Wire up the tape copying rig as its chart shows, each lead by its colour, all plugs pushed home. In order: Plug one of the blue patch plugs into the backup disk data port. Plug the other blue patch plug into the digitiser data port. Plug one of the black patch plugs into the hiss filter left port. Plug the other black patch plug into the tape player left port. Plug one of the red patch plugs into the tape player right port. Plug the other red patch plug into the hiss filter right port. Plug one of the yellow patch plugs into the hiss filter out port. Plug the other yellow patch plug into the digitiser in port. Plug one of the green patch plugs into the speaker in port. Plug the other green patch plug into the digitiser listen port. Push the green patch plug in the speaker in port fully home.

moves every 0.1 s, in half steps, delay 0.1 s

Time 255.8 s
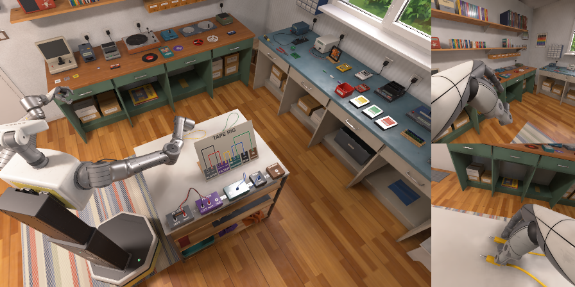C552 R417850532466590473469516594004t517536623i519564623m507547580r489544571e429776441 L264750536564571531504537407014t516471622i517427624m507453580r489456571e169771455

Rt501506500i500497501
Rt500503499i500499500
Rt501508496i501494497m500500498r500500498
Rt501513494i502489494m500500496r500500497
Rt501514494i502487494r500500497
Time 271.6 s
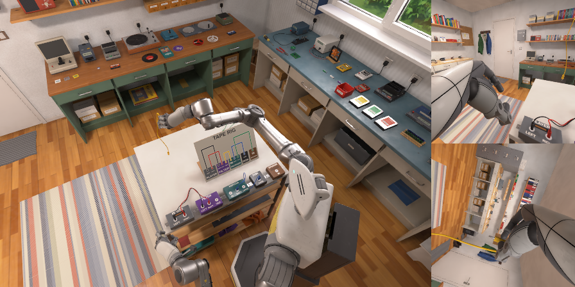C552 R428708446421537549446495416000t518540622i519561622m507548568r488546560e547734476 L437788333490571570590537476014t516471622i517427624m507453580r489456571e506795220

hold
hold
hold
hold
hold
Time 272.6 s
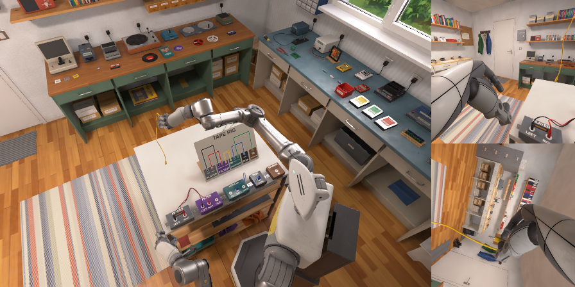C552 R428708446421537549446495416000t518540622i519561622m507548568r488546560e547734476 L437788333490571570590537476014t516471622i517427624m507453580r489456571e506795220

R518552498510500500500
R524586496510500500500t500507498
R527606491506500500500t500506499
R528622489t500507498 L506502507497504505500
R529622484t500508497i501492496 L511506512493510512500
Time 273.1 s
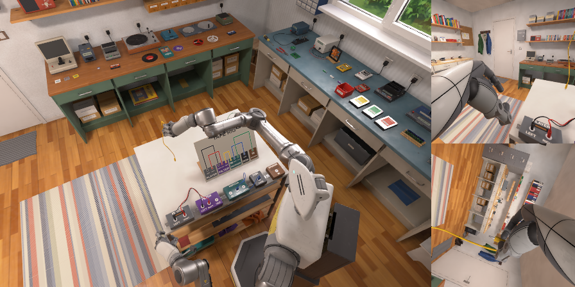C552 R432727444421534551446500416000t518540623i519561623m507548568r488546560e554749478 L437788333490571570590537475014t516471622i517427624m507453580r489456571e506795220

R533618477502500500500t500510496i502490495 L516510516488516519500
R542612471t500511496i502489494 L520514522485522524500
R554604462t501513495i503488493 L521516526486524526500
R563596453t501514495i503487493 L521518526486524526500
R573586445t501514495 L523518525486524528500
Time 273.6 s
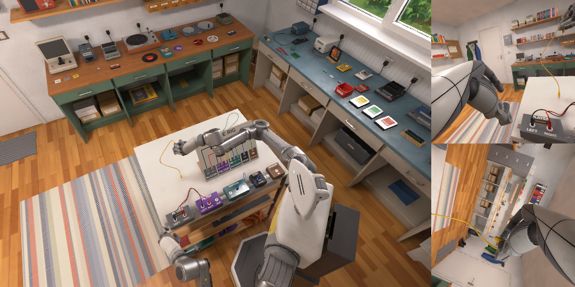C552 R443757437421533551446501416000t518541622i520561623m507548568r488546560e564772476 L441792338487576563575549456014t516471622i517427624m507453580r489456571e504792219

R580574441t501514495i501486492 L522516523488524528500
R584570440t501513495 L522516523488524528500
R584570440t501513495 L523518525488522528500
R584576442t501513495 L523520525489522530500
R583578444t501513495 L523520525489524530500
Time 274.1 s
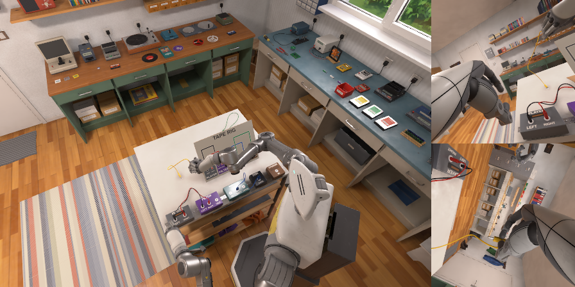C552 R464777421420533551447501415000t518541623i523561623m507548568r488546560e578792469 L446798345479579558550559437014t516471622i517427624m507453580r489456571e501790220

R580580447t501513495 L523518525491524529500
R580584449 L523518525491522529500
R579586451 L525520525493522529500
R575588454 L524518523493522529500
R566596461 L519514518494518524500
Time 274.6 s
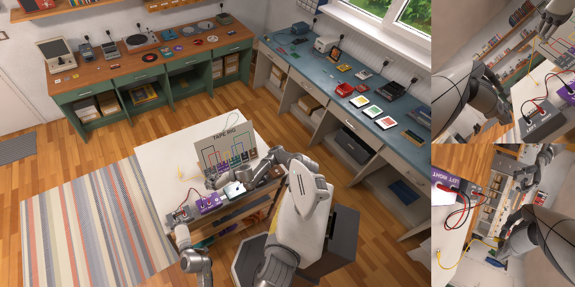C552 R484798408421533551446501416000t518541623i523561623m507548568r488546560e600811455 L451803351469577556519563425014t516471622i517427624m507453580r489456571e497789222

R554602468i499487493 L514510513496512517500
R534600479t503514495i499486492 L508504508499506511500
R518592489t503511495i499488493
R508572498t503510496i500489494
R502552500t502505498i500494497m500501499
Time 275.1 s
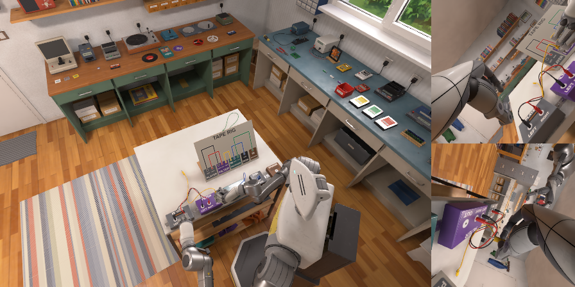C552 R494821402421533551446501416000t518541623i520561623m507548568r488546560e617818443 L453805353465574557506562422014t516471622i517427624m507453580r489456571e496789222

R502532500t502506498i500493496
R502518501t502506498i500494497
R502508501t502506498i501494497 L502498500
Rt502506498
Rt502506498
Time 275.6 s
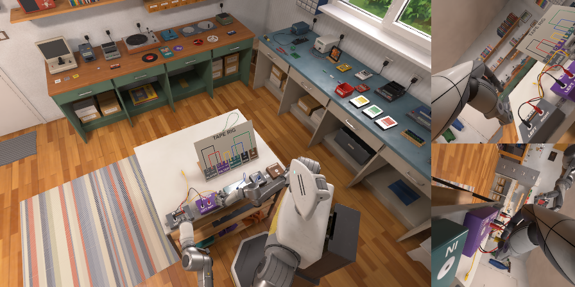C552 R494830402421533551446501416000t518540623i519561623m507549567r488546560e621820438 L453805353465575557506562422014t516471622i517427624m507453580r489456571e496789222

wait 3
R502496500
L504496501
R502496500
hold
hold
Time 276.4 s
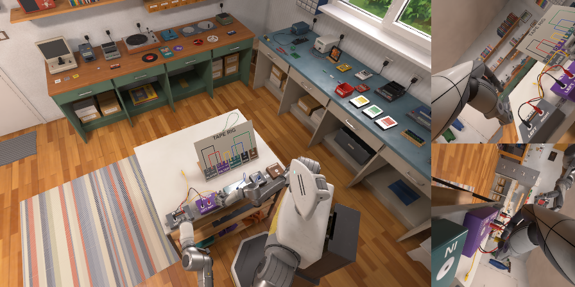C552 R494829402421533551446501416000t518540623i519561623m507549567r488546560e621820439 L453805354465575557506562422014t516471622i517427624m507453580r489456571e496789222

hold
R504504499499500502500
R507510496497500505500
R509514496498500507500
R509514496498500507500
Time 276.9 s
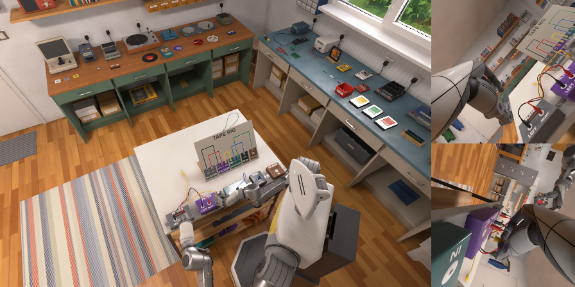C552 R494831402420533550446499416000t518540623i519561623m507549567r488546560e623820437 L453805354465575557506562422014t516471622i517427624m507453580r489456571e496789222

R505512497
hold
R500504502
R502506501
R502506501
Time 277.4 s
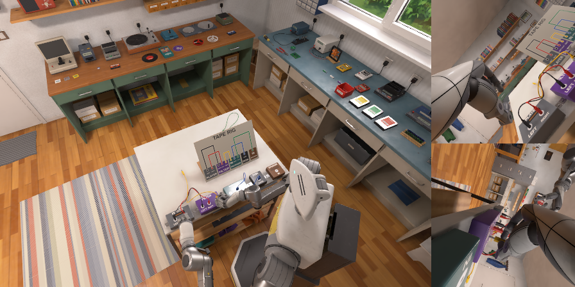C552 R495834401419531550446497416000t518540623i519561623m507549567r488546560e626822431 L453805354465575557506562422014t516471622i517427624m507453580r489456571e496789222

R502504500
R502504500
R504504499
Ri501493496m500499501
Rt502508497i502491495
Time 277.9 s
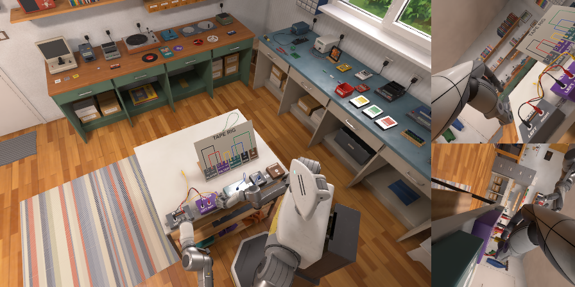C552 R495835401419531550446497416000t518540623i519561623m507549567r488546560e627822430 L453805353465575557506562422014t516471622i517427624m507453580r489456571e496789222

Rt502510497i502490495
Rt502511496i502489494
Rt503515494i503485492
Rt504523489i505479486r501500501
Rt504524488i505478485
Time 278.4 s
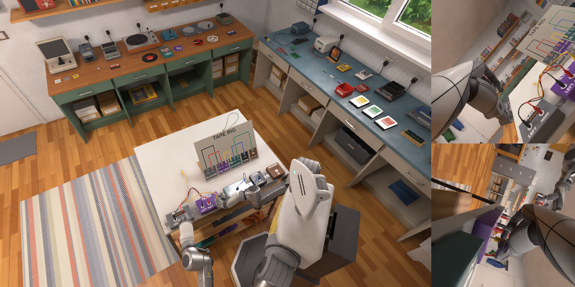C552 R495834401419531550447497416000t518541623i520561623m507548568r489546560e627822430 L453805353465574557506562422014t516471622i517427624m507453580r489456571e496789222

Rt504524488i504476484
Rt504525488
R500504500t504525488r500500499
R500506500t504525488
R502510501t504525488
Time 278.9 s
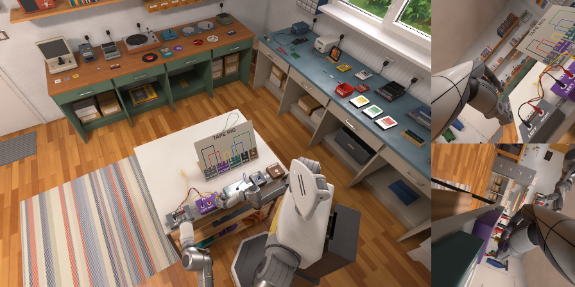C552 R495835401419531550447497416000t518541623i519561623m507548568r489546560e627822430 L453805353465574557506562422014t516471622i517427624m507453580r489456571e496789222

R502510501t504525488
R502510501t504524488
R502512501t504525488
R502514501t504525488
R500514502t504524488
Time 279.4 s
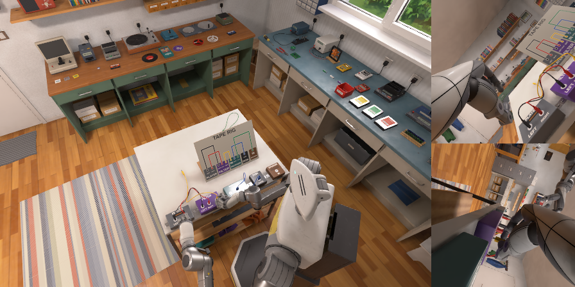C552 R495836401419531550447497415000t518541623i519561623m507548568r489546560e628823429 L453805353465574557506562422014t516471622i517427624m507453580r489456571e496789222

R500516502t503524488
R500518502t503525487i505478486
R502516501t503525487
Rt503525487
Rt503525487
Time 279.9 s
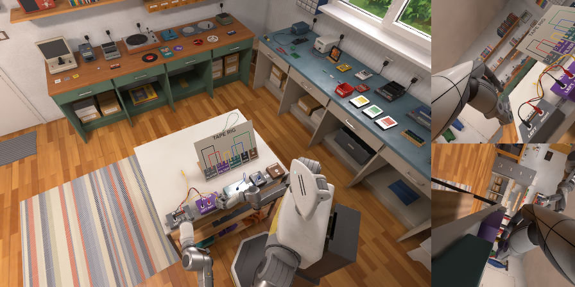C552 R495838401419531550447497416000t518541623i519561623m507548568r489546560e628823428 L453805353465574557506562422014t516471622i517427624m507453580r489456571e496789223

Rt503525487
Rt503525487
R502502501t503525487
R502498501t503525487
Rt503525487i505477486
Rt503525487
Rt502520490i504481489m500501499
Rt502515493i503487493r499501499
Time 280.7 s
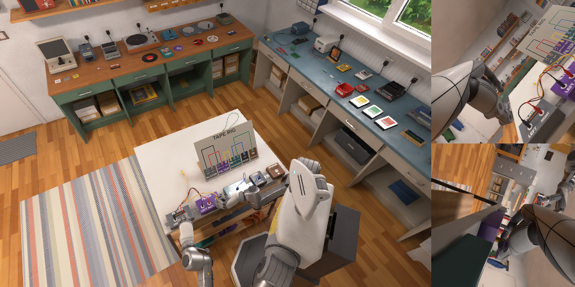C552 R495837401419531550447497416000t518541623i519561623m507548568r489546560e628823428 L453805353465575557506562422014t516471622i517427624m507453580r489456571e496789222

Rt501509496i502492496
Rt500503499i500497499m500499500r501500500
Rt500499500i499500500m500499501r501499501
R502500501
Rt500499500i500501500
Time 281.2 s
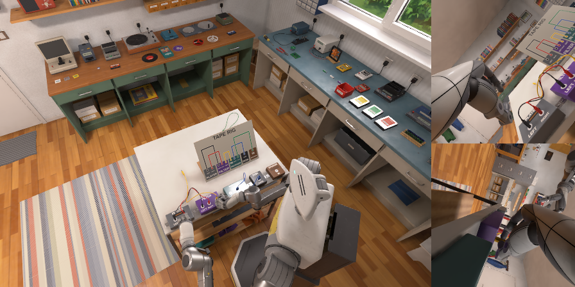C552 R495837401419531550446497416000t518540623i519563624m507548568r490546560e628823428 L453805353465575557506562422014t516471622i517427624m507453580r489456571e496789222

Rt500499500
Rt499497500i499503500
Rt499493499i499507499m500499503r500499503
Rt499490499i498512499m500499507r500499506
Ri499508500m500498508r499499507
Ri499503500m500500507r500499506
Rm500500505r500499505
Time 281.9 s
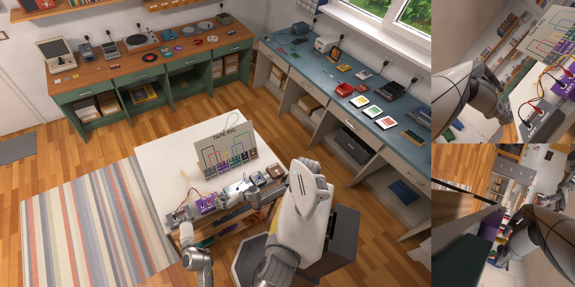C552 R495837401419531550446497416014t516530622i517574623m507546575r489545566e628823428 L453805354465575557506562422014t516471622i517427624m507453580r489456571e496789222

R505496497i500499500m500501504r500499504 L502494500500500498500
R521482486498500500500 L499472496502496491500
R534464479494502500500 L494450491504490484500
R524434480477504500500 L487436483506482474500
R503412487456506499500 L481432474510474465500
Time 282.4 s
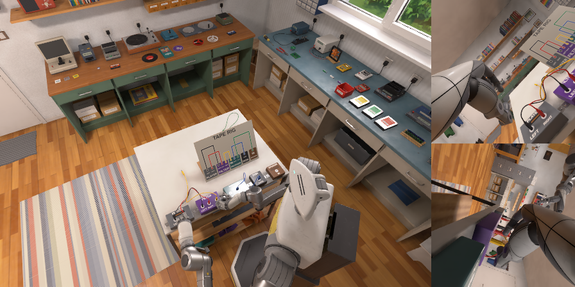C552 R499833398420533550446494416015t516529622i518573623m507547580r489544571e630822429 L452798352469576557515563424014t516471622i517427624m507453580r489456571e494785221

R477406500446508497500 L476446469511472460500
R464416511443508496500 L473466466513470460500
R463428526443508496500 L473480466515470459500
R469438541443510494500 L477488465515468461500
R472446554444510491500 L479492464515468461500
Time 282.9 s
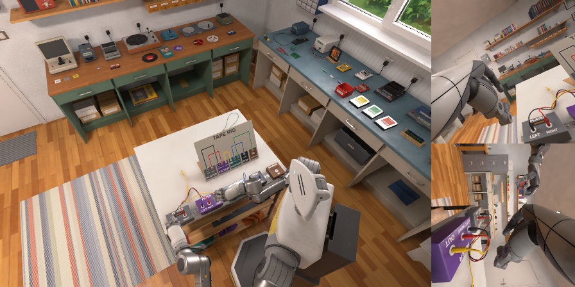C552 R493814399424555535440462429015t516529622i518573623m507547580r489544571e619822435 L446788345481579559551559437014t516471622i517427624m507453580r489456571e496784218

R476452562446510489500 L477496465517468463500
R479458571446510489500 L474500463520468464500e529526499
R482464577445512487500 L477502465518468467500e527528501
R484470584447512486500 L482500469516474471500e522526507
R487474588447514486500 L486500479512480481500e515524509
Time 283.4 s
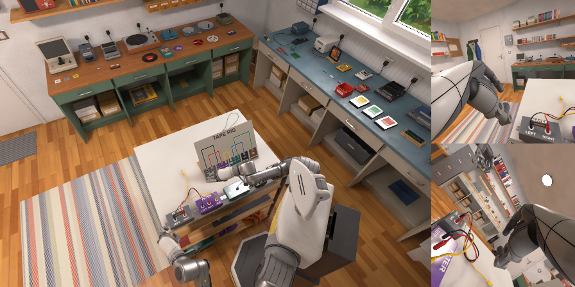C552 R486803416434575506429440464015t516529622i518573623m507547580r489544571e613813451 L439787335490573568585542468014t516471622i517427624m507453580r489456571e505791218

R488476594447514484500 L493500489506488490500e508514506
R489478596447514484500 Le501506504
R489480598449516484500
R493484595451516484500
R495486578460514487500
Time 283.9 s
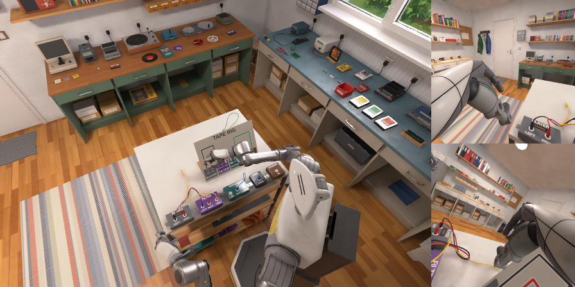C552 R483798437443579478419442499015t516529622i518573623m507547580r489544571e614803462 L437788333490571570590537475014t516471622i517427624m507453580r489456571e506793218

R496488557471510491500
R499492529484506496500
hold
hold
hold
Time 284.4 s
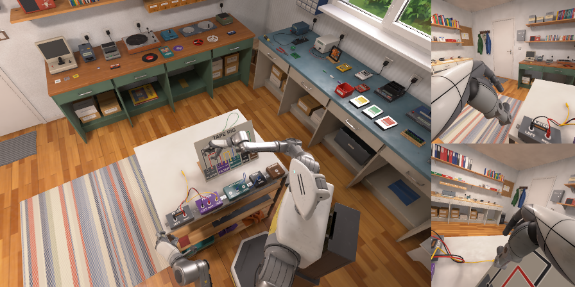C552 R482796450447577464415450518015t516529622i518573623m507547580r489544571e614797467 L437788333490571570590537475014t516471622i517427624m507453580r489456571e506793218

hold
hold
hold
R501500498
hold
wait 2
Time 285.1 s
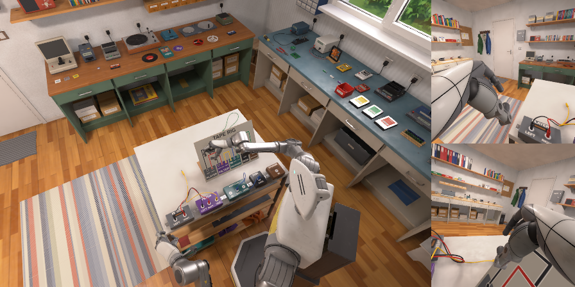C552 R482796449447577465415450518015t516529622i518573623m507547580r489544571e614797467 L437788333490571570590537475014t516471622i517427624m507453580r489456571e506793218

B500502498
B502508493
B504517485
B507528477
B509537469
B512545463
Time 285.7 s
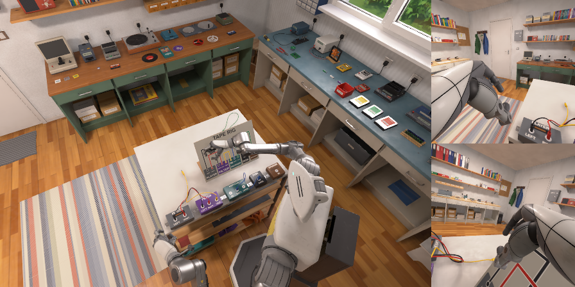C552 R483796448445577467416450522015t516529622i518573623m507547580r489544571e615797457 L433787335494571570588537471014t516471622i517427624m507453580r489456571e492793215

R499498496 B514552456
B516558450
B517562446
B518567443
B519569441
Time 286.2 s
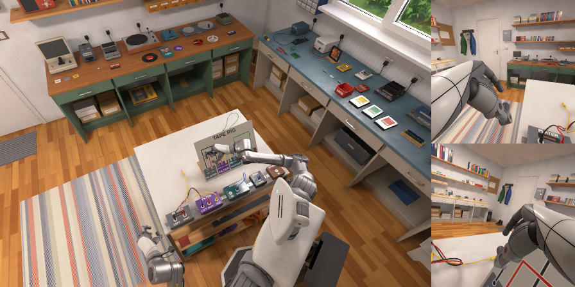C552 R484796444441577476421450534015t516529622i518573623m507547580r489544571e617797434 L417787339504571570583537458014t516471622i517427624m507453580r489456571e461793213

B520570440
B519569441
B518568442
B518565445
B517560449
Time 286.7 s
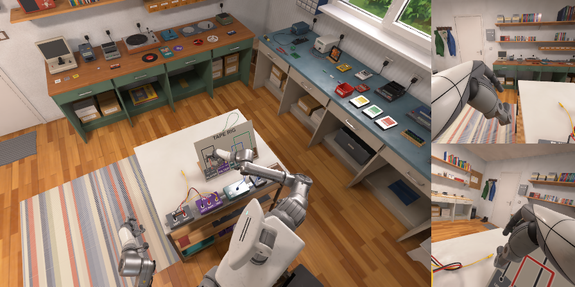C552 R485796437437577489430450551015t516529622i518573623m507547580r489544571e613797399 L397788348519571568572537441014t516471622i517427624m507453580r489456571e413793216

B514554454
B512547460
B510539467
B508531474
B505522481
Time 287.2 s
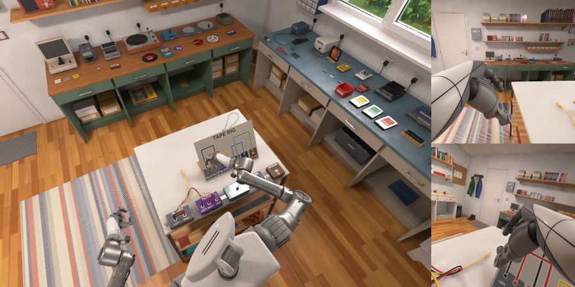C552 R484796432436577499439450561015t516529622i518573623m507547580r489544571e605797375 L383788358530571564562537431014t516471622i517427624m507453580r489456571e379793225

B503512490
hold
hold
hold
hold
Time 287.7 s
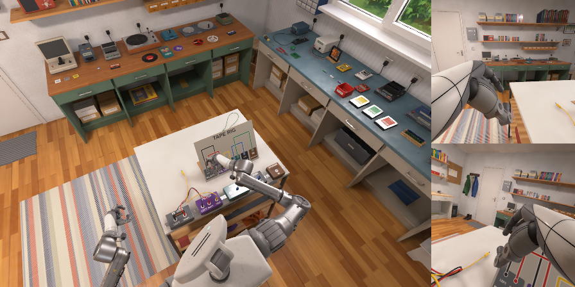C552 R484796431436577501441450563015t516529622i518573623m507547580r489544571e603797369 L381787361532571563559537428014t516471622i517427624m507453580r489456571e371793228

hold
R489502499498510499500
R482506500493522498500
R468510504488538495500
R458512506486548493500
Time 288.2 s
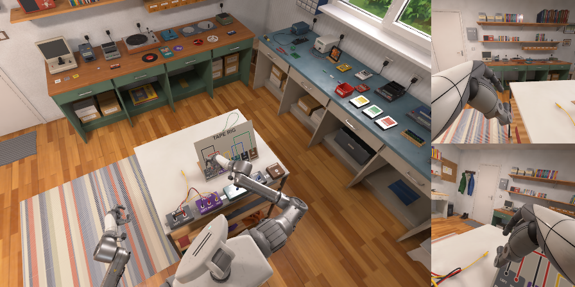C552 R482797431437578505447453570015t516529622i518573623m507547580r489544571e592807367 L381787361532571563559537428014t516471622i517427624m507453580r489456571e371793228

R454514507486554493500
R454516507484556496500
R454516507485556498500
R454516505485556498500
R454516505485556500500
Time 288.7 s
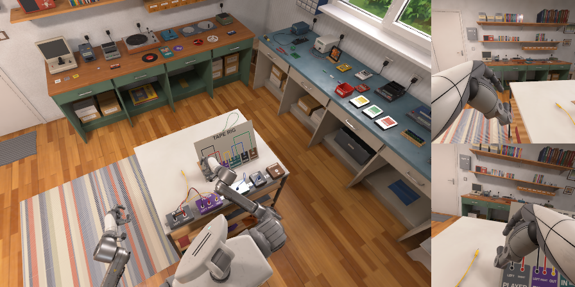C552 R470802435446582521485466593015t516529622i518573623m507547580r489544571e557823361 L381788361532571563559537428014t516471622i517427624m507453580r489456571e371793228

R454516507484556500500e371508487
R454518507484556502500e397492507
R456518507484556502500e418478527
R457524509486556503500e429472536
R457528511487554505500e428468534
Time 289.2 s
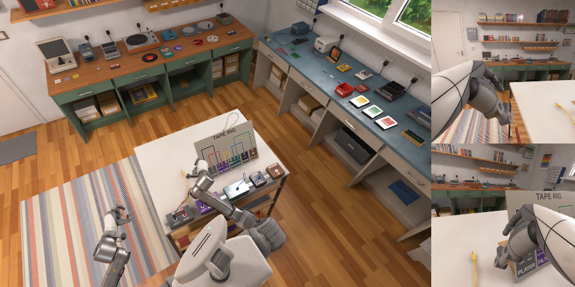C552 R459807437458585533533480593015t516529622i518573623m507547580r489544571e532821363 L381788361532571563559537428014t516471622i517427624m507453580r489456571e371793228

R459536510487554507500e419472514
R459544508487554507500e408476494
R458566506488554509500e409478482
R460584506490552509500e421478481
R468596506492542508500e447478495
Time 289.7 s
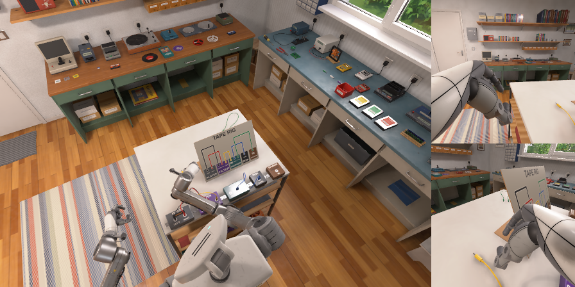C552 R449818440469586540570492571015t516529622i518573623m507547580r489544571e515816363 L381788361532571563559537428014t516471622i517427624m507453580r489456571e371793228

R479596505494530508500e473482509
R491574504495520505500e489486515
R497542503499512502500e492490510
R500516500
hold
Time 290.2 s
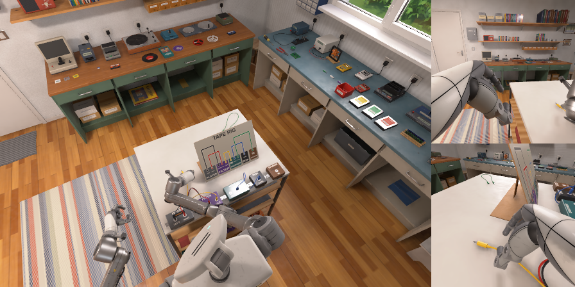C552 R443838442476586544586499550015t516529622i518573623m507547580r489544571e507812363 L381788361532571563559537428014t516471622i517427624m507453580r489456571e371793228

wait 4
R504498499
hold
hold
hold
R494506516
